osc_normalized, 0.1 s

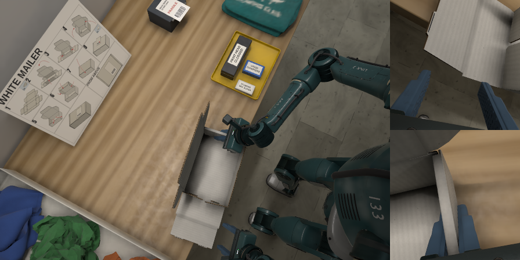R 459 -43 828, 57 8 -82, 14 -99 0, 9. L 297 261 840, 56 -6 -83, 19 -96 20, 62. Base. Camera 424 206 1824, 12 -22 -97, -89 -45 -1

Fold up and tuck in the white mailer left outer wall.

[0.000, 0.000, 0.000, 0.000, 0.000, 0.000, 1.00, 0.001, 0.031, -0.111, -0.008, -0.096, 0.040, -0.46, 0.000, 0.000, 0.000]
